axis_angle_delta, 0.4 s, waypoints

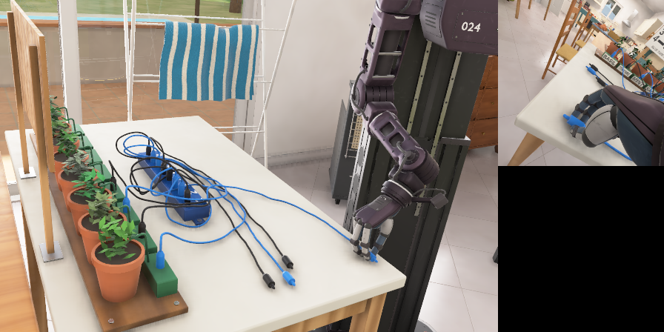R 302 -191 11, 14 -1 -99, 41 -91 6, 7, tips 13 31 103, 22 50 104, 4 51 104, -8 34 53, -17 33 48. Base. Camera 1119 -475 536, -92 3 -40, -1 100 9

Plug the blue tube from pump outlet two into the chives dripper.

position: 0.0 0.0 0.0; gripper: 0.0; thumb: 0.5 2.8 -1.5; index: -0.5 -1.5 -0.6; middle: 0.0 -1.5 -0.7; ring: 0.0 0.0 -0.3; little: 0.0 0.0 -0.3
base: 0.0 0.0 0.0
